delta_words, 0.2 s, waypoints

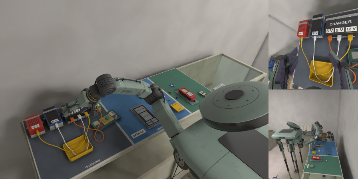R -242 646 656, -64 76 12, 65 46 61, 80. Base. Camera 833, 4 61 80, 100 -7 0

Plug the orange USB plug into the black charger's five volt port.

done
